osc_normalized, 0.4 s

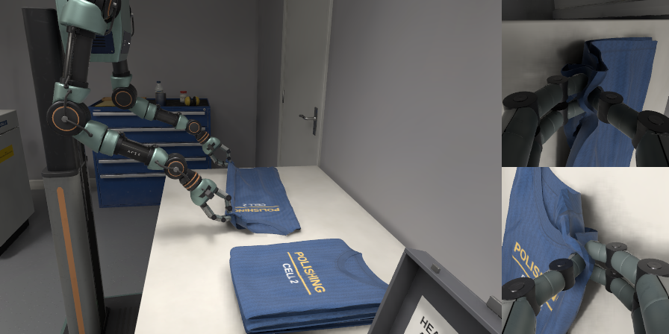R 421 -270 51, 68 -3 -74, -70 -34 -63, 0, tips 0 -7 145, 12 7 146, -12 7 146. L 511 302 52, 67 -3 -74, 73 -11 67, 0, tips 0 8 145, 12 -5 146, -12 -5 146. Base. Camera 254 -1328 559, 21 93 -31, 98 -22 2

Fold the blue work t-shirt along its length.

[-0.058, 0.012, -0.082, -0.026, -0.093, 0.021, 1.00, 0.000, 0.000, 0.000, 0.000, 0.000, 0.000, 0.000, 0.000, 0.000, -0.062, 0.010, -0.087, -0.111, -0.086, 0.112, 1.00, 0.000, 0.000, 0.000, 0.000, 0.000, 0.000, 0.000, 0.000, 0.000, 0.000, 0.000, 0.000]
